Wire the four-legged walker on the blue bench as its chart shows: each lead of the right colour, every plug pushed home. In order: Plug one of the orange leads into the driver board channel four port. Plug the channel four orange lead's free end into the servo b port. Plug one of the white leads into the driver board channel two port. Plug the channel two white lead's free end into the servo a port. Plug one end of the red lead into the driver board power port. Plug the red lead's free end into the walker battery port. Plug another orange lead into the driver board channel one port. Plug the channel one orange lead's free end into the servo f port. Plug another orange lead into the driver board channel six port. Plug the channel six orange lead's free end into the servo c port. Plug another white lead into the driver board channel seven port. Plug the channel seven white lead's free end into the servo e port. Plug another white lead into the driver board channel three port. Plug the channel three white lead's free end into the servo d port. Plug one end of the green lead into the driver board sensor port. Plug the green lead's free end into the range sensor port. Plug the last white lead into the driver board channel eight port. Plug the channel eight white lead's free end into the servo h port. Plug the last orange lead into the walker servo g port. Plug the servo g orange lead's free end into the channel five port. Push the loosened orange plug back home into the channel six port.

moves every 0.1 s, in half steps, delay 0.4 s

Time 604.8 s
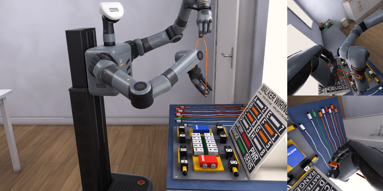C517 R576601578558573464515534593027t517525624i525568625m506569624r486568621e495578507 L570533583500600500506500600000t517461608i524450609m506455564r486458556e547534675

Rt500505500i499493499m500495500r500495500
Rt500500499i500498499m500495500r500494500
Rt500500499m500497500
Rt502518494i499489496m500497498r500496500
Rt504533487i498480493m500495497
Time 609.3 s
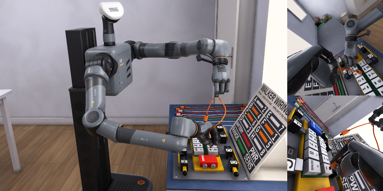C517 R565635508547588513552461576000t508544621i524557626m506555624r487548621e449603501 L577589526499600500507500600000t517461608i524450609m506455564r486458556e541553628

Rt502495500i500504499m500505500r499506500
Rt506487501i501511497m500511499r498517501
Rt506480501i502517497m500513500r498521501
Rt507486502i501509499m500508500r499514500
Rt504494501i500501500
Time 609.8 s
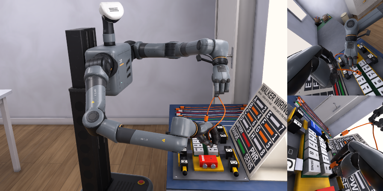C517 R565635508547588513552461576001t507541621i525560627m506557625r487550621e449603501 L577589526500600500507500600000t517461608i524450609m506455564r486458556e541552628

hold
hold
hold
hold
hold
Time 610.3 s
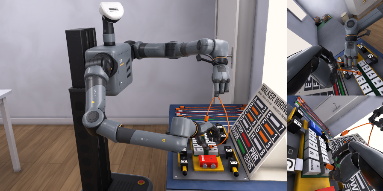C517 R565635508547588513552461576032t516522623i526573624m506570624r485570621e449603501 L577589526500600500507500600000t517461608i524450609m506455564r486458556e541552628

R498498500
R492484502
R484466503e482494495
R476448503 L498496500
R468436503 L498492498
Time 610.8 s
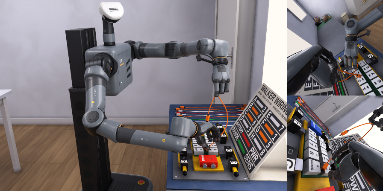C517 R565635508547588513552461576030t516523623i526570624m506570624r485570621e449603501 L577589526500600500507500600000t517461608i524450609m506455564r486458556e541552628

R464422503 L498486496
R462414505 L496480494
R462410511498498500500 L494474494
R465410519496498500500 L494468492
R476420541492496498500e483466487 L492460490
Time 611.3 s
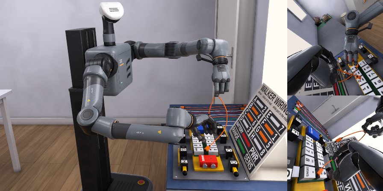C517 R560624508547588512553461576030t516523623i526570624m506570624r485570621e443599498 L577589526499600500507500600000t517461608i524450609m506455564r486458556e541552628

R488436566486492497500 L492456490
R505458584480490497500 L492452494
R516476595476490497500 L490446496500498500500
R520484599476490495500e543466484 L490444502500496500500e496466502
R522488601474488495500e558470488 L490444508
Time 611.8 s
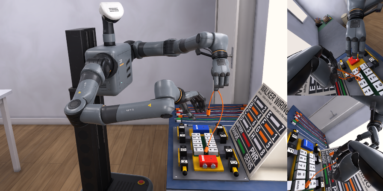C517 R551600513547588509551464578030t516523623i526570624m506570624r485570621e435588493 L575581524500600500507500600000t517461608i524450609m506455564r486458556e538548625

R522490601474488495500e572472491 L493448516500496500500
R522488601476488495500e582476497 L493450524500494500500
R522490601476488495500e592486507 L493454532500494500500
R522490601476490495500e603492516 L495458538500492500500
R522490599476490497500 L496462546500492500500
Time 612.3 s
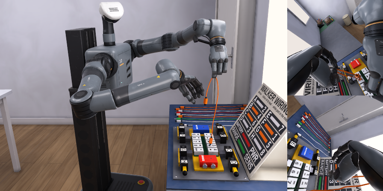C517 R554593538550586494542482589030t516523623i526570624m506570624r485570621e444578489 L573566523500600500505500600000t517461608i524450609m506455564r486458556e536540624

R520490597476488497500 L496464550500492500500
R517490587480490497500 L496468554500490502500
R515492573482492497500 L496472558500490502500
R510494556486494497500 L496472558500492500500
R508494542490496496500 L496472558500492500500
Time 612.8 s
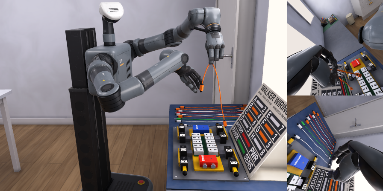C517 R560590565555581478533503594030t516523623i526570624m506570624r485570621e471574491 L571554532500600500498500600000t517461608i524450609m506455564r486458556e542535635

R503496524494496498500 L496474558502490502500e506486556
R500498508 L498474558502490502500
L496474558500490500500
L496476558500490500500
L498474556502492500500
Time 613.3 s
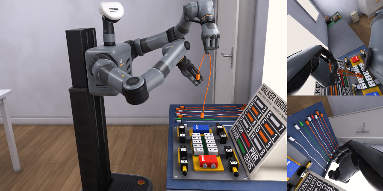C517 R564588583559575469527518595030t516523623i526570624m506570624r485570621e491571501 L570546548500600499489501599000t517461608i524450609m506455564r486458556e546534651

L498476554502492500500
L498478548500492500500
L498480544500492502500
L497482538502494502500
L499486532502496500500e493490524
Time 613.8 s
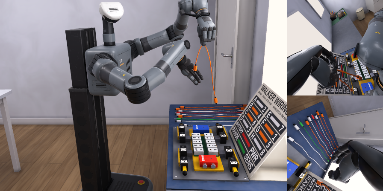C517 R564588584559574469526518595030t516523623i526570624m506570624r485570621e492571502 L570539565501600500479500598000t517461608i524450609m506455564r486458556e547532666

L499490526500496500500e493490522
L499490520500496500500
L499492514
L500496508
L500498504
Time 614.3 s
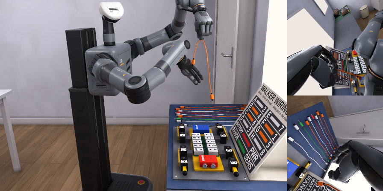C517 R564588584559574469526518595030t516523623i526570624m506570624r485570621e492571502 L569534576500600500473500596000t517461608i524450609m506455564r486458556e545530675

hold
hold
hold
hold
hold
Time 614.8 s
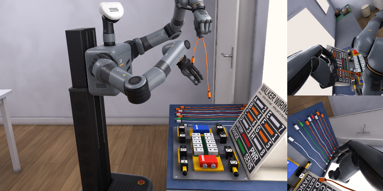C517 R564588584559574469526518595030t516523623i526570624m506570624r485570621e492571502 L569533580500600500471500596000t517461608i524450609m506455564r486458556e545530678

hold
hold
hold
hold
hold
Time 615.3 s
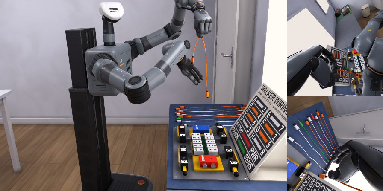C517 R564588584559574469526518595030t516523623i526570624m506570624r485570621e492571502 L569532580500600500471500596000t517461608i524450609m506455564r486458556e545530678

hold
hold
hold
hold
hold
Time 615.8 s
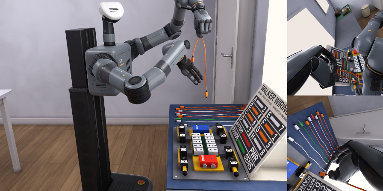C517 R564588584559574469526518595030t516523623i526570624m506570624r485570621e492571502 L569532580500600500471500596000t517461608i524450609m506455564r486458556e545530678

hold
hold
hold
hold
hold
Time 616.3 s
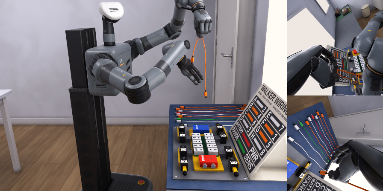C517 R564588584559574469526518595030t516523623i526570624m506570624r485570621e492571502 L569532580500600500471500596000t517461608i524450609m506455564r486458556e545530678

hold
hold
hold
R506508496494494502500m500501500r500501500 L500500502500504500500
R512518490486488503500 L500500502500510500500
R517526483482484503500 L502500502500516500500
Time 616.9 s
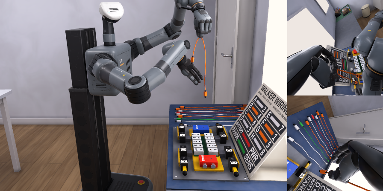C517 R564588584559574469526518595030t516523623i526570624m506570624r485570621e492571502 L569532580500600500471500596000t517461608i524450609m506455564r486458556e545530678

R521530481482482505500 L504500504500520500500
R525534481488486502500 L504500504500524500500
R529536483494494500500 L504500504500526500500
R525530485498498500500 L502500504500522500500
R520522489 L502500504500518500500
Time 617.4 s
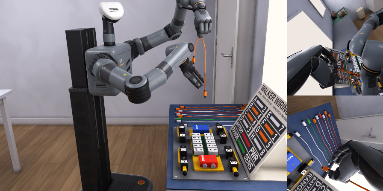C517 R567592581561572467516529594031t516523623i526570624m506571624r485571621e493571502 L569532580500600500480500598000t517461608i524450609m506455564r486458556e545530678

R510512494 L502498504500516500500
L500500502500512500500
L500500502500506500500
hold
hold
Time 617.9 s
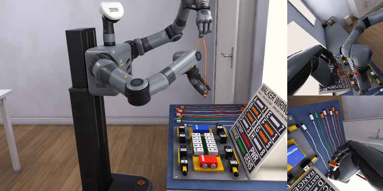C517 R574600577562572467511533594031t516523623i526570624m506571624r485571621e493574503 L570532581500600500501500600000t517461608i524450609m506455564r486458556e546532675

hold
hold
hold
hold
hold
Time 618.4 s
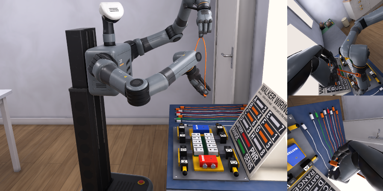C517 R574600577562572467511533594031t516523623i526570624m506571624r485571621e492574503 L570532582500600500505500600000t517461608i524450609m506455564r486458556e546533675

Rt501499500i500501500r500499500
R500500502502496502500t501504500i500496500m500496500r501494500
R498500504504494504500
R498500504m500496500r501494500
Rt500503500i500496500m500496500r501494500
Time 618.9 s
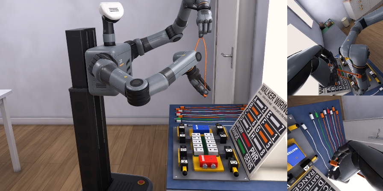C517 R574600577562572467511533594031t516523623i526570624m506571624r485571621e492574503 L570532582500600500505500600000t517461608i524450609m506455564r486458556e546533675

Ri500496500m500496500r501494500
Rt500502500i500496500m500496500r501494499
Rt500503500i500496500m500495500r501494499
Ri500496500m500495500r501494500
Rt500503500i500496500m500495500
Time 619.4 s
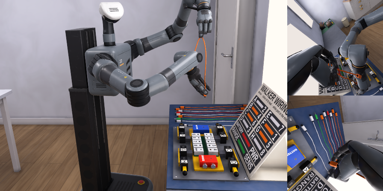C517 R574601578561573470508531595021t517528623i525565624m506565624r486562621e492574503 L570532582500600500505500600000t517461608i524450609m506455564r486458556e546533675

Rt500503500i500496500m500495500r500496500
Rt500503500i500496500m500495500
Rt500499500i500495500m500499500
Rt500507498i500497499m500498499
Rt502523492i499490495m500494497
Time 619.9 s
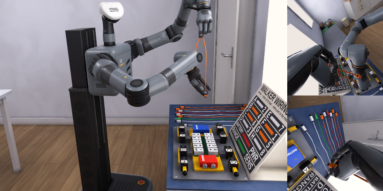C517 R574601578561573470508531595012t517531623i525560624m506558624r487554621e492574503 L570532582500600500505500600000t517461608i524450609m506455564r486458556e546533675

Rt505536483i499483491m500490494
Rt505537482i498480490m500488494
Ri498477489m500488494r500499500
Rt508529486i498475488
Ri498474488m500488494
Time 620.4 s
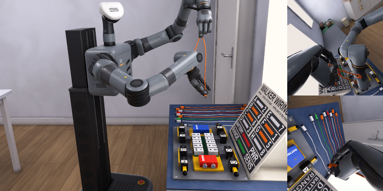C517 R574601578561573470508531595006t516534622i524557624m506556625r487552621e492574503 L570532582500600500505500600000t517461608i524450609m506455564r486458556e546533675

hold
R498500488504500502500 L500502488
R497504464510504502500 L499510468
R494506438516510501500t510529485i498474487 L500520448
R491506420522512503500 L504528434
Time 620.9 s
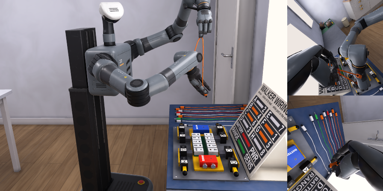C517 R574601578561573470508531595000t514539621i525558625m506554624r487551621e492574503 L570533582500600500505500600000t517461608i524450609m506455564r486458556e546533675

R491508410524512503500 L507536428e504502448
R490510404526514503500 L509544428e502504448
R488510402526516505500 L511546428
R488510400526516505500 L513550427
R490510400526516505500t507533483i498475489m500489495r500498500 L515552427
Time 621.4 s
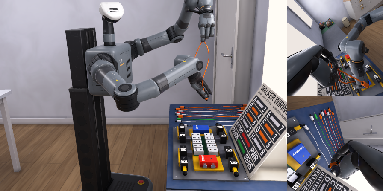C517 R572602566558578476513520597000t515539621i525558625m506554624r487551621e482577497 L571537572500600500505500600000t517461608i524450609m506455564r486458556e547534667

R490510398526516505500 L515552427
R488510400526516503500 L513548427
R488512400526516503500t508532483i498472487m500486493r500498500 L511546426
R488522406526514503500 L507550426
R489540414524512503500 L505562428
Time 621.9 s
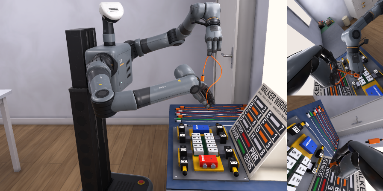C517 R569605537551585491529493596000t514540621i525559625m506554625r487550621e461580490 L575551549500600500505500600000t517461608i524450609m506455564r486458556e547537650

R491560432518510503500 L504576444
R496578460510508504500 L503586466e495532476
R499582484 L501584486
R500574498 L500574498
R500560502 L500560502
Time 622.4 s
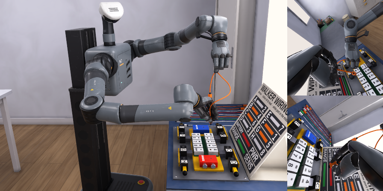C517 R566612511548587506541471587000t513541621i525559626m506554625r487548621e450586491 L577566529500600500506500600000t517460608i524450609m506455564r486458556e540541630

R500546500 L500546500
R498530500 L498530500
R498514502
L500500502
hold
